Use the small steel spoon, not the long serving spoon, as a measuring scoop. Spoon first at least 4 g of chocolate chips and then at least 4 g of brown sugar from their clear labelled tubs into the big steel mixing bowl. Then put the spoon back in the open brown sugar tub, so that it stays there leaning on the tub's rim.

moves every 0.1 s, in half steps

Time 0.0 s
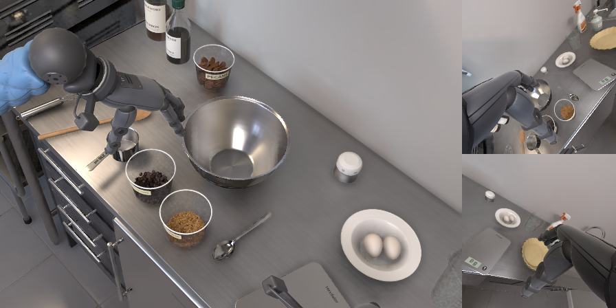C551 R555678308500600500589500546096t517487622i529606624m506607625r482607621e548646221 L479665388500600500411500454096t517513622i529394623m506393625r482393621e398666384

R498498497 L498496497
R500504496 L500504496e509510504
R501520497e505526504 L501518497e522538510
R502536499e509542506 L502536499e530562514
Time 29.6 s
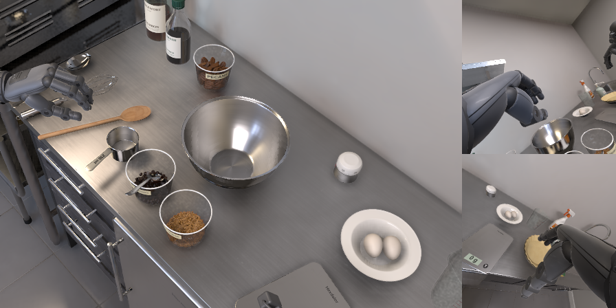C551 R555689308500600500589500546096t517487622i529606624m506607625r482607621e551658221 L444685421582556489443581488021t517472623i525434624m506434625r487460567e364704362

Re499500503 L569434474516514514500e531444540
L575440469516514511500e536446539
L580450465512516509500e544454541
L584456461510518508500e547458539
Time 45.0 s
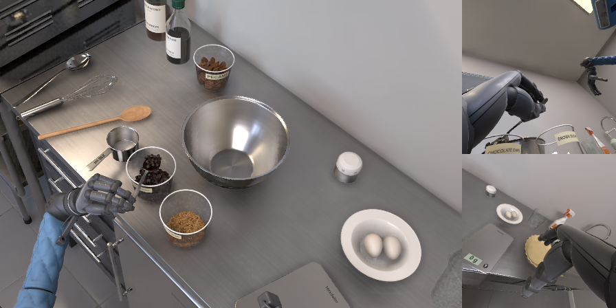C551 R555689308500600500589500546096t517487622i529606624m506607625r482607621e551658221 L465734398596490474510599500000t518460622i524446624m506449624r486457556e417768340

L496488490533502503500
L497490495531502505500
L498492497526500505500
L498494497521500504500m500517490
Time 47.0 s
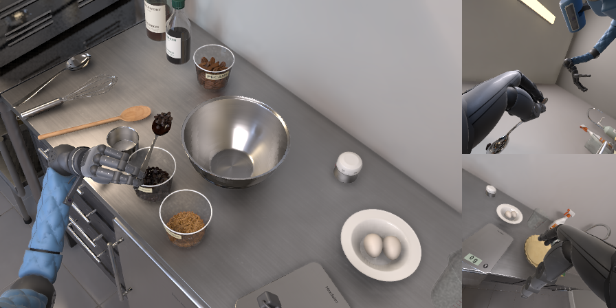C551 R555689308500600500589500546096t517487622i529606623m506607625r482607621e551658221 L471713400596503472507594534000t518460622i524446624m506449624r486457556e420759356

L556466508497502502500
L567474510494500501500
L576478512492500502500
L578480513490500504500
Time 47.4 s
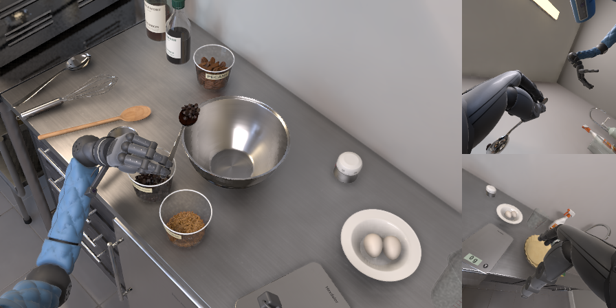C551 R555689308500600500589500546096t517487622i529606623m506607625r482607621e551658221 L487707404595503470506595530000t518460622i524446624m506449624r486457556e428756361

L576480512489500505500
L573482512488500503500e536484513
L563484511484500505500
L550484509481500507500
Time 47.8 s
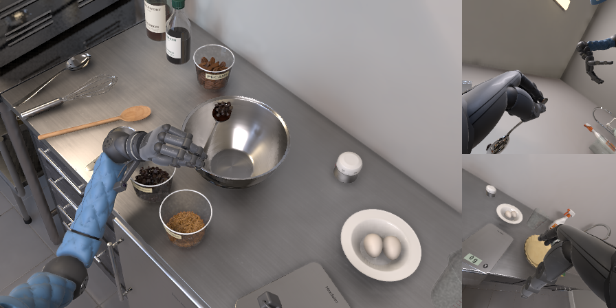C551 R555689308500600500589500546096t517487622i529606623m506607625r482607621e551658221 L503703407595503469503598520000t518460622i524446624m506449624r486457556e436752364

L534486510476500510500t504467482i498521490m500516490
L522488510472500512500
L513490513471500513500
L508490516469502514500
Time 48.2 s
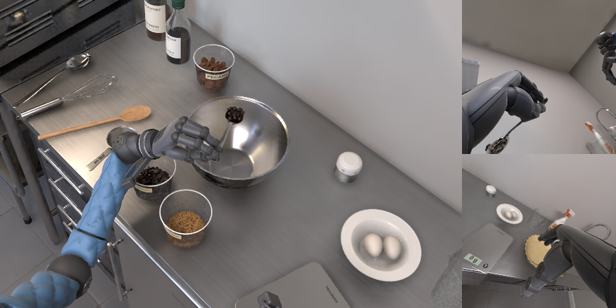C551 R555689308500600500589500546096t517487622i529606623m506607625r482607621e551658221 L509702410595505468494600499000t518460622i524445624m506449624r486457556e437752364

L506492517467502515500
L507492519467500515500
L506494522467502515500
L507496526466502514500
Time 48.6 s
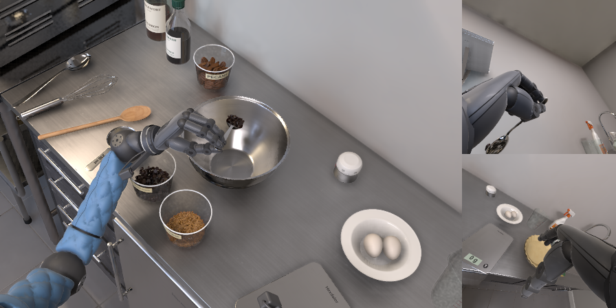C551 R555689308500600500589500546096t517487622i529606623m506607625r482607621e551658221 L510701415593508464482595474000t518460622i524446624m506449624r486457556e434751366

L508498528466502514500
L509500530468502513500
L508502533468502513500
L508504533466502514500
